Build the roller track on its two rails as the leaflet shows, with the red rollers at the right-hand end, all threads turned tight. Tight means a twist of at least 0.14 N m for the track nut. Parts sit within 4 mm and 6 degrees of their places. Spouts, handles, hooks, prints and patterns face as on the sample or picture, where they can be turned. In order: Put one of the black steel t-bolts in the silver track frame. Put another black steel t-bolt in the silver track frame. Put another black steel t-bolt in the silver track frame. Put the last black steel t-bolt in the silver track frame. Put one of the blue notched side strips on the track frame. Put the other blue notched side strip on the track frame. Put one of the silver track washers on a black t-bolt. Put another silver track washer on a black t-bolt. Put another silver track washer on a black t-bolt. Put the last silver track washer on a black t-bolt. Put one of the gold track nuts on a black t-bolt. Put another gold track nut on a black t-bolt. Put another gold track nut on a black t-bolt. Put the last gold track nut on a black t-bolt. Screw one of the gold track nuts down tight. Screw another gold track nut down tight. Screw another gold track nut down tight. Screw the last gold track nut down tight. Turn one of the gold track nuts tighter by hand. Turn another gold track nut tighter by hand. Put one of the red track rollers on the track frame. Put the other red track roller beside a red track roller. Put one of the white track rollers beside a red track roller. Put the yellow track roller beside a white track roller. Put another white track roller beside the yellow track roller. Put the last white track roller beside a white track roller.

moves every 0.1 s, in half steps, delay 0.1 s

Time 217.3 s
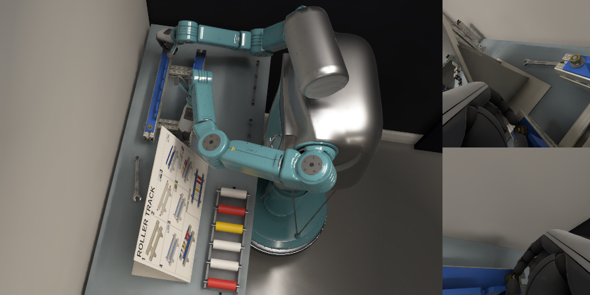C565 R464878526500600499430500571002t518534606i518558608m507545563e551850517 L486878438500600500530500595008t518470606i518437608m507457574e510816395

R500502500500506500500t500501500i500499500 L499500499501492501500t500495500
Rt500499500i500501500 L499500499501492501500i500505500e497496506
R500500500501498499500t500498500i500502500 L500500500500500500500t500501500i500501500e496492502
R499500501500474500500t500497501i500502500 L499500499500524500500t500496498i501505497m500500499
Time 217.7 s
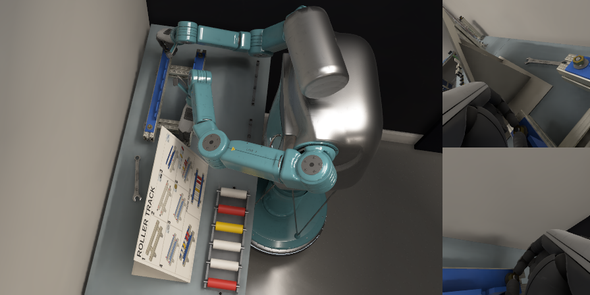C565 R464878526500600500432500573003t518533606i518558608m507545563e551850517 L486878438500600500527500596002t518466606i518441608m507457574e510816395

R497502500500432500500t500497501i500503500 L497502497500566500500t501490494i502511493m500500497e483500457
R497500500500400500500t500497500 L497502497500600500500t502486493i503513492e482516428
R497498500500388500500i499503499m500500501 L499500499500614500500t501488493i502511493m500500497e485524413
R497500500499384501500t500500499m500499505 L496500499500616500500t501487493i502512493m500500497
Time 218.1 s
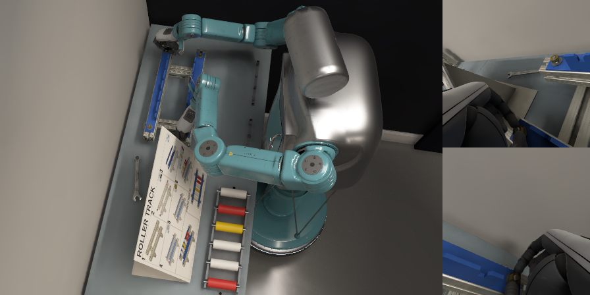C565 R463878526501600500407501537008t518530607i518561608m507545563e556847526 L485878438500600500564500577001t518466606i518442607m507457571e508816387

R497500500497384500500m500498507e488448557 L494500500500616500500t501488494i502512494m500500497e480484405
R497498500497386500500t500501500i500501500m500499507 L496500502500614500500t501489494i502511494m500500497
R496498499499386501500m500500506 L496502502500614500500t501489495m500500497
R496498499499384501500 L496502502500616500500t501490495i502510495m500500497e487446414
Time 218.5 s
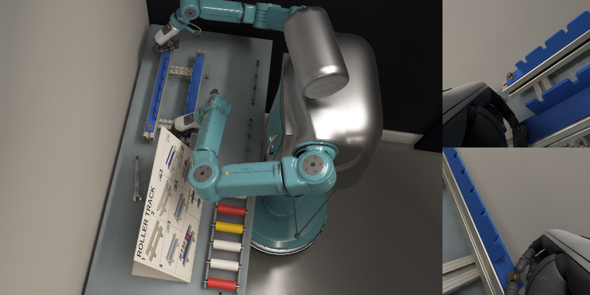C565 R463878525501600501410501456008t518530606i518563607m507543570e554837538 L485878438500600500600500502001t518466606i518442608m507457568e504814367

R497498497499384501500 L497502500501616499500t501491495i502509495m500500497
R498496496499402501500m499500501 L497500500501598499500m500499498
R500498497500446500500 L497500500501554499500t500492496i501508496m500499498
R501500501500482500500m500500501 Li501508496
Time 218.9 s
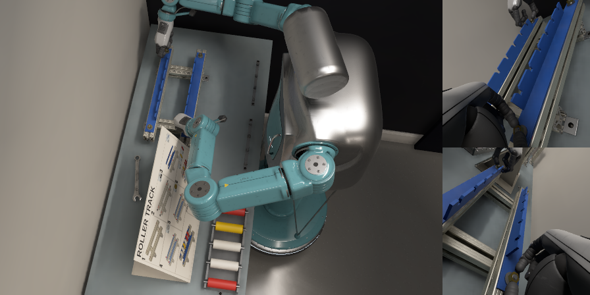C565 R462878525500600500462500407008t518530606i518564608m507543573e535827534 L484878438500600499576500434001t518466606i519442608m507457564e502804352

Lm500499499
hold
L497500500
Li501507496e499494501
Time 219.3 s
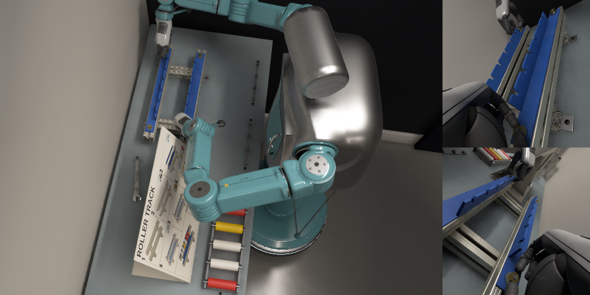C565 R463878525500600500477500403008t518530606i518564608m506543574e532825533 L484878438500600500565500424002t518466606i518442608m507455563e502802351

R500500500
Rt500502500i500499500 Lt500494497i501506497
R499502499501494499500t500505500i500495500 L500500500500504500500t500497499i500503499
R500502497501486499500 L500500500500508500500t500501500i500499500
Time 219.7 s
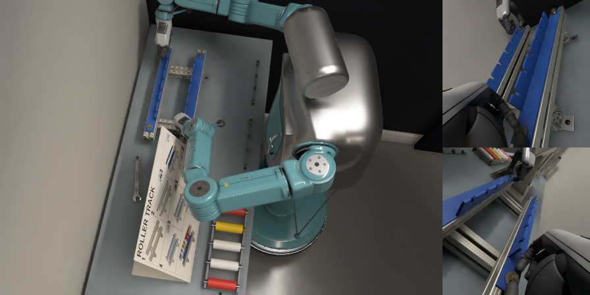C565 R462878525500600500477500403008t518530606i518564608m506543574e532825533 L484878438500600500565500424002t518466606i518442608m507455563e502802352

Ri501495500 L500500500500502500500
R500500500500504500500t500499500i500498500 L500500500500490500500t500502500i500498500
R500502503500544500500t501503497i501496497m500500499 L501502499500454500500t500503501i500498500
R500502503500588500500t501510494i502490494m500500497 L501502499500414500500t500504502i499497500e507550534
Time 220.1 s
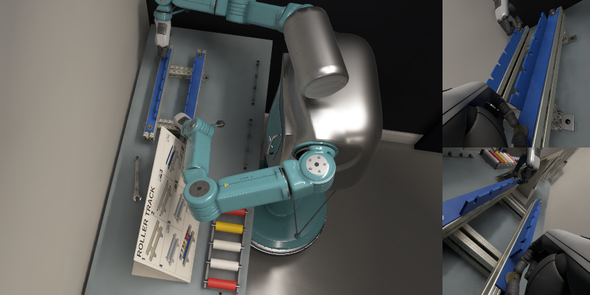C565 R462878524500600500482500402002t518534607i518559608m507543574e531825532 L484878438500600500564500423004t518467606i518441608m507455563e502802352

R503500506500610500500t502514492i503487492 L503500500500392500500t500502500i499496500m500500501
R502498504499614501500t501512494i502489494m500500497e596544521 L503498500499388501500t500500499m500501505e510550577
R501498501499614501500t501512494i502488494m500500497 L504500498499390501500m500501506
R501498501499612501500t501511495i502489495m500500497 L503500500499390501500m499500506e522544591
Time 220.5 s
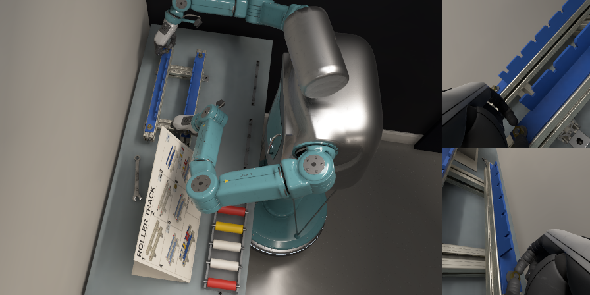C565 R463878525501600501421502439000t518535605i519557606m507543571e550834539 L484878438501600500599499485009t518470607i518437608m507455564e503813362

R500498500499614501500m500500497e530546465 L503500500499388501500m499500506
R500500500501616501500t502510495i502490495m500500497 L503500500499386501500m500501505
R501500501501618501500t502509495i502491495m500500497 L506502500500384500500e523504593
R501500501500618500500t502508496i502492496m500500497 L504502501499386499500m500500502e509462590
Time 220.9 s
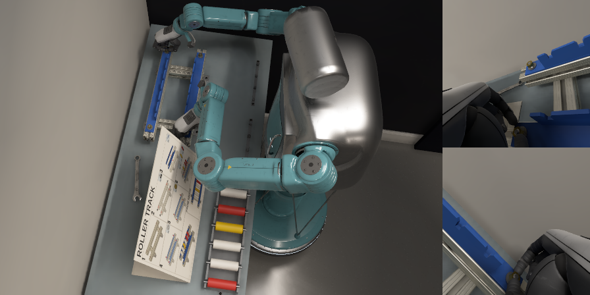C565 R463878526501600500401501517000t517535606i518557607m507543567e557843533 L485878438500600501579499562008t518470606i518436608m506456572e509822381

R500500500500590500500t501507496i501493496m500500497 L500498503499416501500e504458566
R500500497501544499500t501507497m500501498 L501498501499460501500
Rt501507497i501494496
Rt501506497i501494497m500501499 L500500500
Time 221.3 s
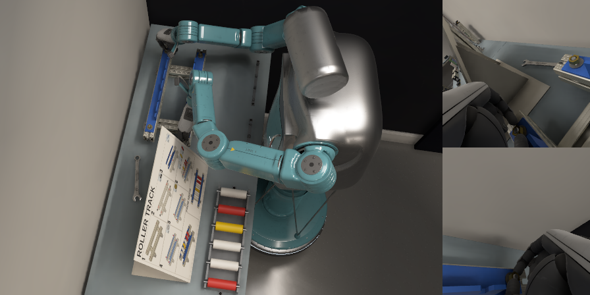C565 R464878526500600499430500571001t518534606i518557608m507544564e551849520 L486878438500600500530500595008t518470606i518436608m506457574e510816394

Li500501499
R500500500500502500500t500503499i500497499 L499500499500494500500t500495500i501505500
R500500500500506500500t500499500i500500499 L499500499500484500500e500494508
R500500500500504500500i500501500m500500501 L501500499i501505500
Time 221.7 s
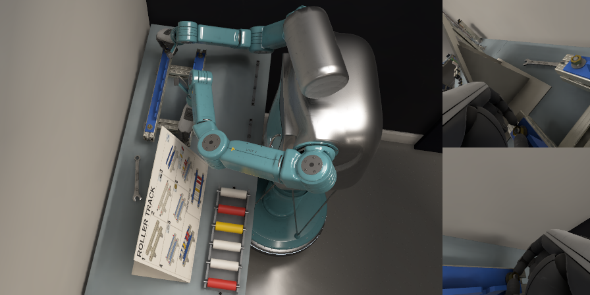C565 R464878526500600499430500571001t518534606i518557608m507545563e551849519 L486878438500600500530500596008t518470606i518436608m506457574e510816395

R500500500500494500500t500498500i500501500 L500500500500500500500t500501500i500501499
R499500499500462500500t500498500i500502500 L499500499500536500500t500495497i501506496m500500498
R497500500500420500500t500496500i500503499 L499500499500582500500t501488493i502511493m500500497e481506447
R499500501500394500500 L497500500500608500500t501486492i502513492m500500497e483520421
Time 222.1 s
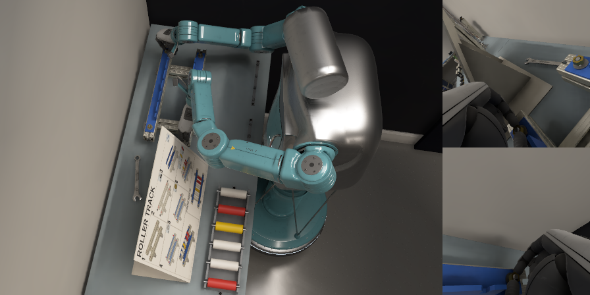C565 R463878525500600500424500565005t517532606i518559608m507545564e552849521 L485878438500600500533500594002t518466606i519441607m506456573e509815394

R497500500500386500500t500498500i500502500m500499500 L497500500500616500500i502512493m500500497e484516411
R497500500499386499500t500501500i499502500m500499503 L496500502500616500500t502486493i500513493m500500497
R497500500497388500500m500500506e480450545 L494500503500614500500t503487493i497512494m500500497
R497500500497390500500m500500506 L497502503501612499500t503488494i502511494m500500497e480468407
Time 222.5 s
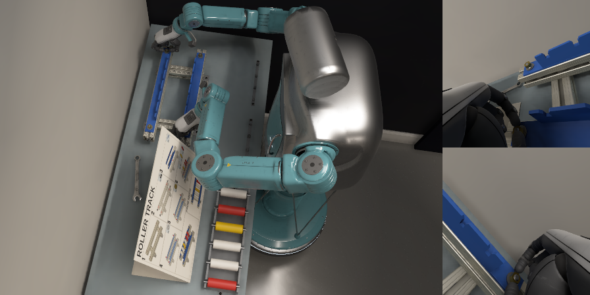C565 R463878525501600501400501501009t517529606i518562607m507544564e557839537 L485878438500600500587500549001t517465606i521442607m506456570e506816376

R496498499499390501500m500500506 L496502502501612499500t502489494m500500497
R497498500499390501500m500500505 L496502502500614500500t502490495i501509495m500500497e490454417
R498500496499388501500 L497502503500616500500t502491495i500508495m500500497
R498498496499406501500 L496502502501594499500i500508496m500499498
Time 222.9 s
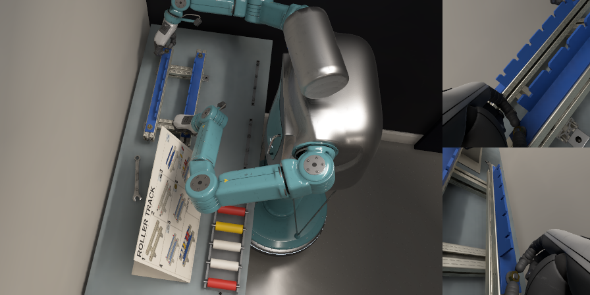C565 R463878525501600501438501422008t518531606i518563607m507544572e545831539 L485878439500600500591500458001t517466606i520442608m506456566e502808358

R499498499500450500500 L496500499501548499500t502492495i501507496m500499498
L497500500
R501500501500498500500 Li501507497
R500500500500500500500 L499500501501500499500
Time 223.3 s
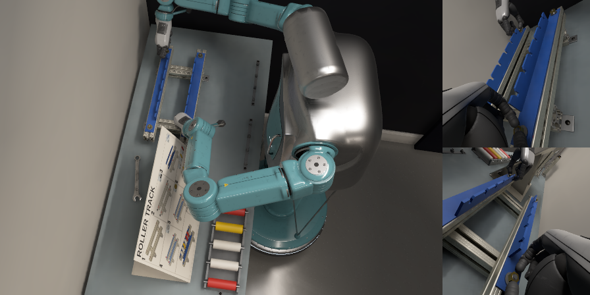C565 R462878525500600500476500403008t518531606i518564607m507544574e533825534 L484878439500600500565500424002t519466606i519442608m506455563e502802352

Le497492503
hold
Lt501492496
Li501506497
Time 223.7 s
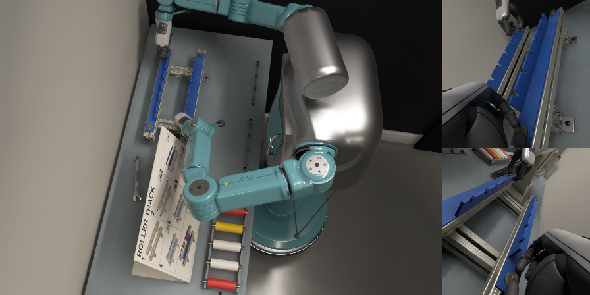C565 R462878525500600500476500403008t518531606i518564607m507544574e532825534 L484878439500600500565500424002t519466606i519442608m506455563e501801352

hold
R500502500500494500500t500505500i500496500 L500502500500502500500t500496498i500503498
R501502499500484500500 L500502500500506500500t500499500i500501500
R501500499500484500500i500495500 L499502499t500501500i500499500
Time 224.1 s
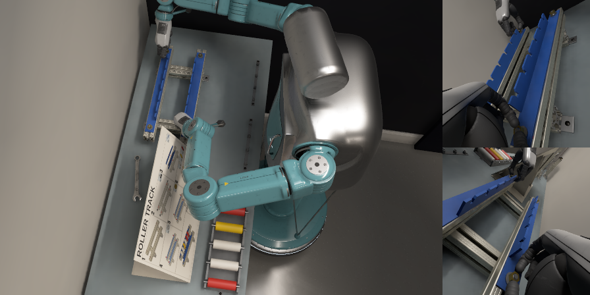C565 R463878525500600500479500402005t518533606i518562608m507544574e532825534 L484878439500600501564500423002t519466606i519442608m506455563e501801352

R500498500500496500500t500498500i500500501 L499500499499496501500t500502500i500498500
R500500500500526500500t501503498i501495498m500500499 L500502497497470500500t500503501i500497500
R500502503501572499500t501510494i502490493m500500497 L501502499499430499500t500504501i500497500
R502502504501604499500t502515492i503486491 L503500500500400500500t500503500i500496500m500500501e507554548
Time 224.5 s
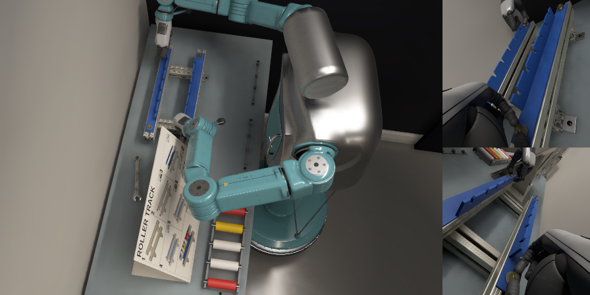C565 R462878524500600500477500403003t518534606i518560608m507544573e533825534 L484878438500600500570500428005t519468606i519440608m506455563e502802353

R502500504500614500500t502513493i503487492m500500497 L503498500501390501500t499500499i499497500m500501505
R501500501499614501500m500500497e585548503 L501498499500388503500m500500506e513548583
R501500501500614503500i503487493m500500497e564556478 L503500497499388501500t499499500m500500506
R503500503500614503500t501512494m500500497 L503500500499390501500m500500506
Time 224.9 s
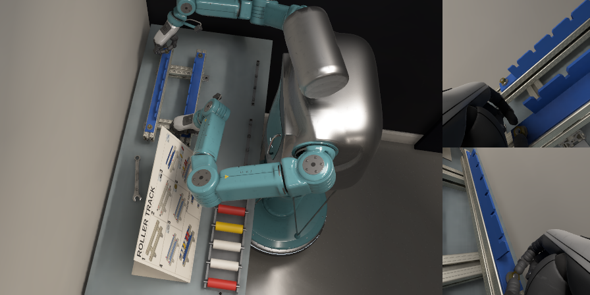C565 R463878525502600500410502457001t518535605i518559607m507544569e552835539 L484878438500600501600500507008t518470606i518436608m506456568e504813365

R503500503501616501500t500511494i501488493m500500497 L504500501500388500500m500501505
R501500501501620501500t501511495i498490495m500500497e490554425 L504502501499386499500e532522592
R500500500501622501500t502510495i498490495m500500497 L504502501497386500500m500500502e518480593
R500500500501606501500t502509496i500491496m500500497 L503500503499400501500e507460578
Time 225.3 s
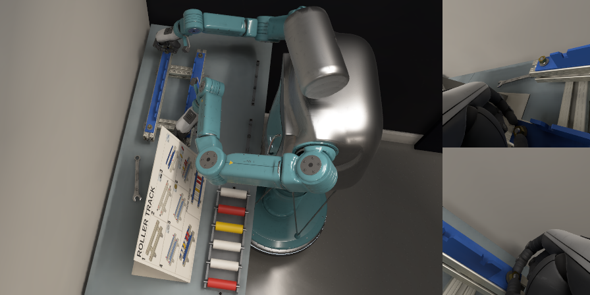C565 R464878525501600499408501539000t517536606i521558607m507544565e557846529 L485878438501600501563499578008t518470606i518436608m506457573e509821384

R499500501501562501500m500501498 L501498501499440501500
Rt502508496i500493495
R500500500501504499500t502507497i501493496 L500500500
Ri501494496
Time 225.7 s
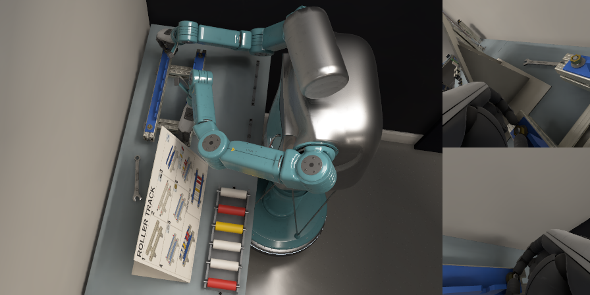C565 R464878525500600499430500571001t518535606i519558608m507545563e551850518 L486878438500600500530500595008t518470606i518436608m506456574e511816395

Rt501506497
hold
Rt501505498i501495497 Lt500499500i500501500
R500500500500502500500t500502499i500498499 L500500500500492500500t500495500i500505500e499494504
R500500500500506500500t500499500i500500501 L500500500500484500500e500490508
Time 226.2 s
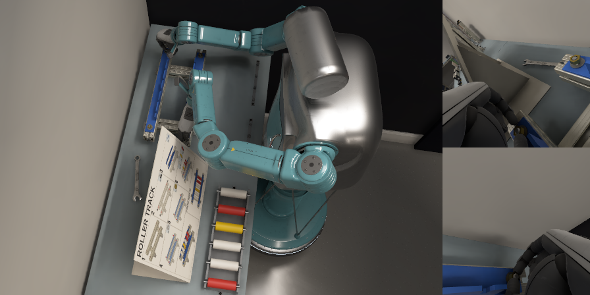C565 R464878525500600499430500571001t518535606i519558608m507545563e551850518 L486878438500600500530500595008t518469606i518436608m506456574e511816394

R499500501500504500500i500501500 L500500500i500505500
R499500501500492500500t500498500i500502499 L500500500500502500500t500499500i500504500
R499502499500458500500t500497501i500502499 L499502499500540500500t501498498i501504498m500500499
R497502500500418500500t500496500i500503500 L499502499500584500500t501492495i502510494m500500497e478502444
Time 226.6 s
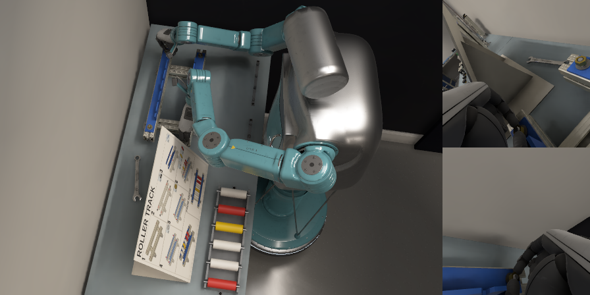C565 R464878526500600499430500571004t518534606i519560608m507545563e551850518 L486878438500600500525500597002t517466607i518441608m506456574e510815396

R497500500500392500500 L499502499500610500500t502487492i503513491e482520420
R497498500500384500500t500499500i499503500m500499504 L497500500501616499500t501489493i502511493m500500497e484518409
R497498500499384501500m500498507 L496500502500618500500t501488494i503512494m500500497
R497500500497386500500i499501500m500498508 L496500502500618500500t500489494i502511494m500500497e477476405
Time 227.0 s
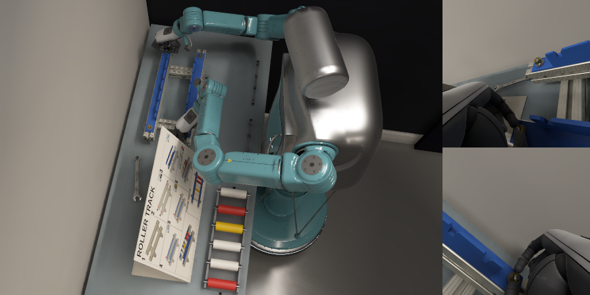C565 R463878525501600501400501509009t518530606i519563608m507545564e557843533 L485878438500600500583500556001t518466606i518442607m506456571e507817381

R497500500497386500500m499500506 L496500502500618500500t501490495m500500497
R497498500499384501500m499501504 L496500502500618500500i499509495m500500497
R499496499499384501500m500501503 L497500500500616500500t501491496i502509495m500500497e489444418
R498498496499386501500m500500502 L497500503501616499500i502508496m500500497
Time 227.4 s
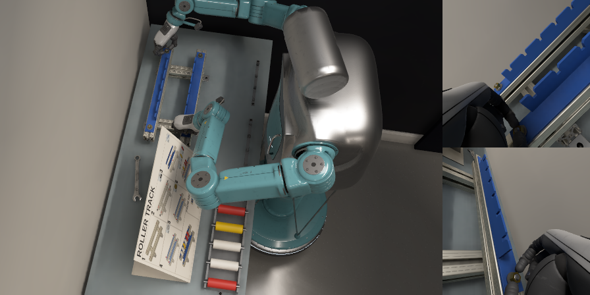C565 R463879525501600501427501432008t518530606i518564608m506543572e548833539 L485878439500600500596500473001t518466606i518442608m506456567e503811361

R498498496499418501500 L497500503501582499500t500492496m500500497
R499498499500464500500 L497500500501536499500i500507496m500499498
R501500501 Lt501493496
Lt501493497m500499499
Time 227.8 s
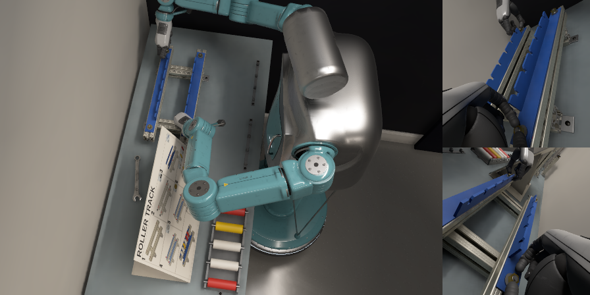C565 R463878524500600500476500403008t518530606i518564608m506543574e533825534 L484878439500600500565500424001t518466606i519442608m506456564e502802352

hold
R500502500500500500500
Li501506497
R500500500
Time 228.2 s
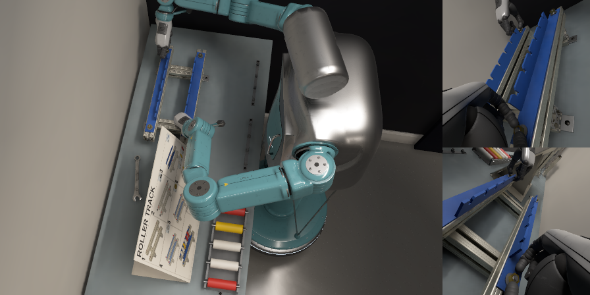C565 R463878525500600500477500403008t518530606i518564608m506543574e533825534 L484878439500600500565500424002t518466606i518442608m506455563e502802352

L499502501
hold
hold
R499502501500484500500t500504500i501496500 L500500500500504500500t500496498i501504498
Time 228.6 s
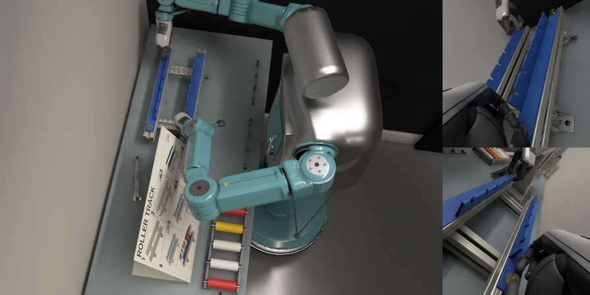C565 R463878524500600500477500403008t518530606i518564608m506543574e533825534 L484878439500600500565500424002t518466606i518442608m506455563e502802352

R499502501500472500500t500505500i501495500 L499500499500506500500t500499500i500501500
R500500500500484500500i501495500 L499502499500500500500t500501500i500499500
R500498500500508500500i500496500 L499502499500484500500t500502500i500498500
R500500503500546500500t500500499i500497498 L501502499500446500500t500503500i500498500e503530517
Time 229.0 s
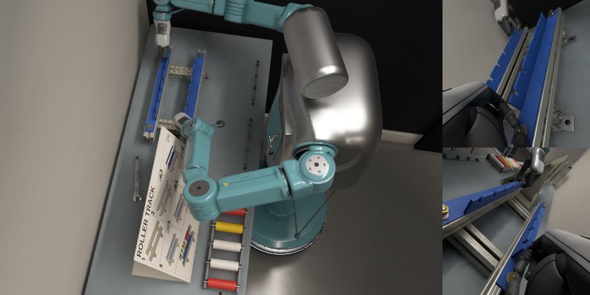C565 R462878525500600500488500401003t518534606i519560608m506543574e529823532 L484878439500600500564500423003t518467606i518442608m506455563e502801352

R500502503501580499500t501507495i501491494m500500498 L501502499500408500500t500503500i500497500
R502500504500598500500t502513492i503487491m500500497 L503498500500390500500t500503500i499497500e508554565
R502498504499600501500i503488493m500500497e591540522 L503498500500386500500
R501498501499600501500t502512494i503488494m500500497 L501498499499384501500i500498500m500500501
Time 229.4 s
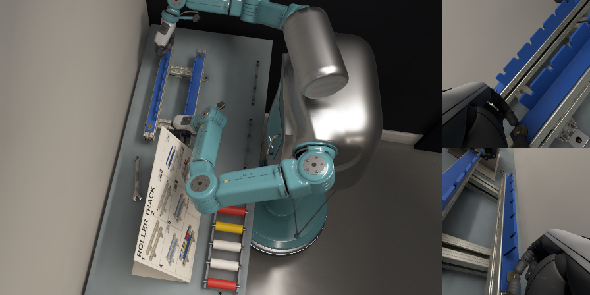C565 R463879525501600501435501424000t518535605i519558607m506543572e543831538 L484878438501600501598499479009t518470606i518438608m506455563e503810359

R501498501500602500500t501511495m500500497 L504500498499384501500t500499500m500501505
R501498499499600501500t502510495i495491495m500500497e543536486 L506500500499384501500m500502507e530542597
R501498499499600501500t504508496m500500497 L506500500497384500500m500502507e532526595
R503500500500602500500t505507496i494493496m500500497 L504502501499384499500m500500506e522492594
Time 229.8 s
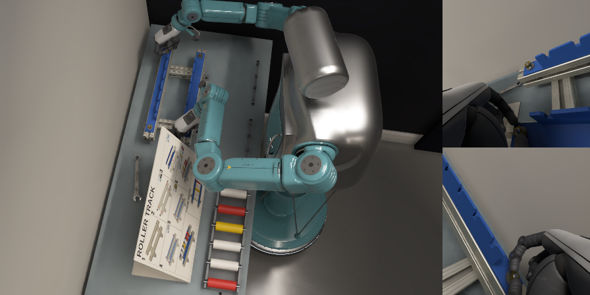C565 R463878526501600500401501487000t515536605i525556607m506543568e557838539 L485878438500600501580499560008t518470606i518437608m506457568e508820378

R501500501500602500500t504507496i496493496m500500497 L504502501500394500500e511464582
R501500501500602500500t503506497i498494497m500500497 L501498501499432501500
R501500499500594500500i501495497m500501498 Lm500500501
R500498497501560499500t501505498m500501498 Lt499500500m500500501
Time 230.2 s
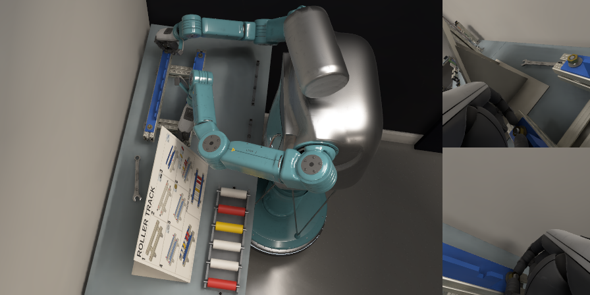C565 R464878526500600499418500557001t519535606i518557608m506543564e555847526 L486878438500600500530500595008t518470606i518437608m506456573e511817394

R500498497501524499500i501495498m500501499
Ri500495497 Lm500500501
hold
hold
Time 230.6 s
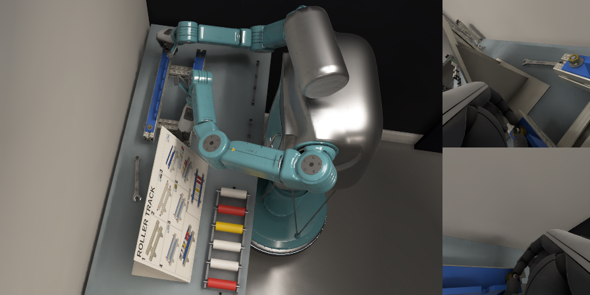C565 R464878526500600500430500571002t519534606i518558608m506545563e551849520 L486878438500600500530500595008t517470606i518437608m506457574e511817395

R500500500500504500500t501504498i501496498 L500498500500490500500t500497500i500503500e497490506
R500500500500506500500t500501499i500499499 L503498500500484500500t500495500i500505500e498488511
R500500500501500499500t500499500i500501500 L500498500500492500500i500505500
R500500500501484499500t500498500i500501500 L500500500500512500500i500504500
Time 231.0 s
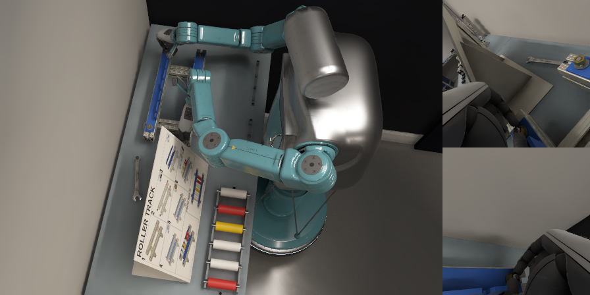C565 R464878526500600500432500573002t519534606i518558608m506545563e551849520 L486878438500600500524500597003t517467606i518440608m506457574e511815396

R497500500500446500500t500497501i500502500 L499502499500554500500t501500499i501503498
R497502500499408499500t500497501i500502500 L497502497500594500500t501494496i502508495m500500498e478508436
R497502500499388499500t500496501i499503500 L497502497500612500500t502488493i503513492m500500497e483524413
R499500499499384499500t500498499 L499500499500616500500m500500497e482514407
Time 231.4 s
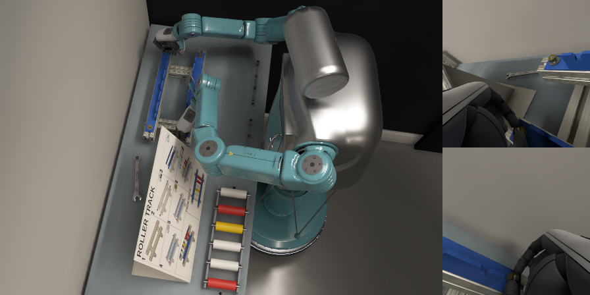C565 R463878526501600500406501534007t519531607i518561608m506545563e555846527 L485878438500600500566500575002t518466606i519442607m506457573e508815389

R499498499499388501500t500499499i500503499m500500501 L497500500500614500500t501487494m500500497
R497500500499390501500t500501499m500499505 L496500502500612500500t501489494i499511494m500500497
R497500500497390500500t499501500m500498507e451464512 L496500502500612500500t501490495i498510495m500500497
R496498499497390500500m500499507 L496502502501612499500t501491495i497509495m500500497
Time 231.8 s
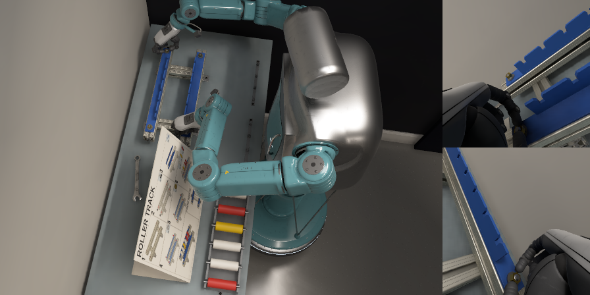C565 R463879525501600501407501463009t519529606i518563608m506544565e555835540 L485878438500600500599500511001t518466606i523443608m506456570e504814370

R497498497497388500500m500500506 L497502500500614497500t502492496i497508495m500500497
R498498496499388501500m500501504 L499502501500612500500t502493497i499507496m500500497e494446439
R498498496499422501500 L497500500503576500500i500507496m500500497
R500498497500468500500 L497500500501532499500t501494497
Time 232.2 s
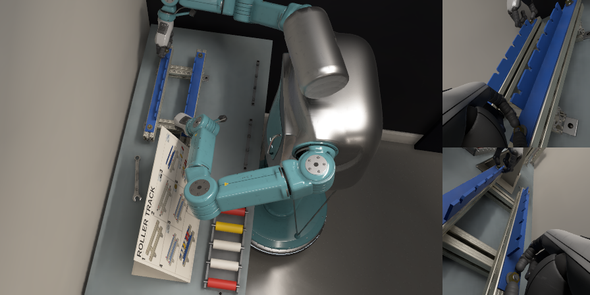C565 R462878525500600500470500405009t518530606i518564608m506543573e537827536 L485878439499600500570500429001t518466606i519442608m507456565e502804354

Ri500499500m500500501 Lm500499498
Li501506497
Lm500499499
R499502501
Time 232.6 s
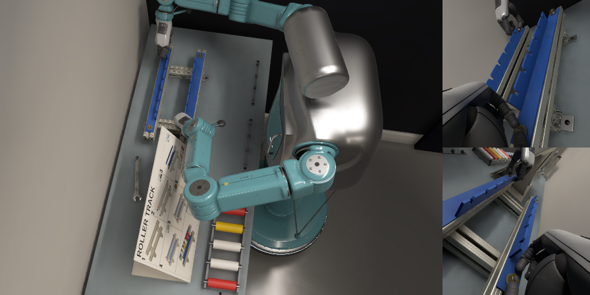C565 R463878525500600500476500403008t518530606i518564608m506543574e533825534 L484878439500600500565500424002t519466606i518443608m506455563e502801352

hold
R500500500500496500500t500504500i500496500 L500500500500502500500t500496498i500504498
R500500500500488500500t500505500i500495500 L500500500500506500500t500499500i500501500
R500502500500486500500i500495500 Lt500501500i500499500
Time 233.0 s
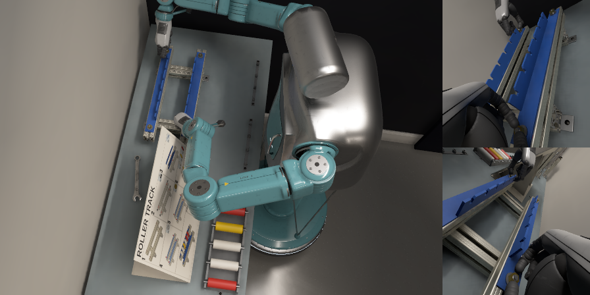C565 R463878525500600500478500402006t518532606i518562608m506543574e532825534 L484878439500600500564500423002t518466606i518443608m506455563e502801352

R500500500500496500500i501496500 L497502500500496500500t500502500i500498500
R501502501501522501500t500499499i500498499 L500502500500474500500t500503501i500497500
R500502503501568501500t501506496i502493495m500500498 L503502500500434500500t500503501i500497500e505542521
R500502506500602500500t501512493i502488492m500500497 L503500500500402500500t500503500i500497500
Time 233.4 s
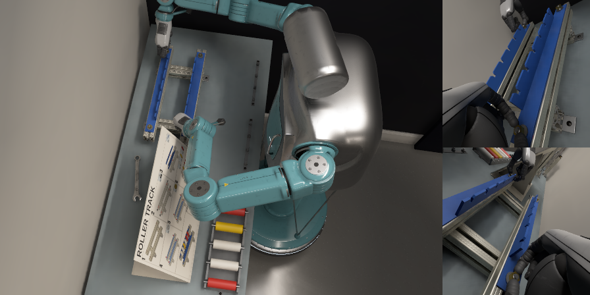C565 R462878525500600501470501405003t518533606i518558608m506543574e533825534 L484878438500600500573500432006t518469607i518440608m506455563e502803352

R503500506500612500500t501513494i502488493m500500497 L501498499500390500500t500501499i500497499m500501505e509554566
R501498501499612501500i502488494m500500497e584542507 L501498499499388501500t499500499m500502507
R500498500499612501500m500500497e563550482 L501500499499390501500i499499500m500502508
R501500501499614501500i502489495m500500497 L504500498499390501500m500500506
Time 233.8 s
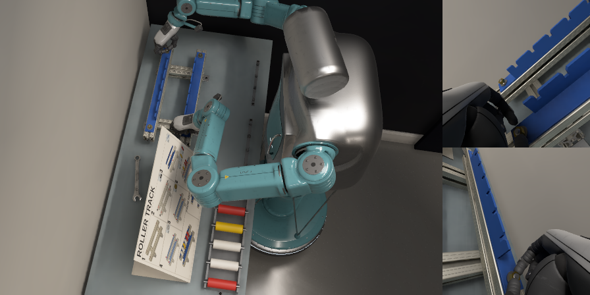C565 R463879526501600501410501456000t518535605i519557607m506544570e552834540 L485878438501600500600499505008t518470606i518437607m506457568e504813365

R501500501499616501500t502510495i502490495m500500497e518552448 L503500500499388501500m500499504
R501500501500618500500t502509495i502491495m500500497 L504502501499386501500m500500502e532524592
R500500500500618500500t502508496i502492495m500500497 L504502501499384499500m500500502e518484593
R500500500501608501500t501507497i501493496m500500497 L504500501499396499500e507460580
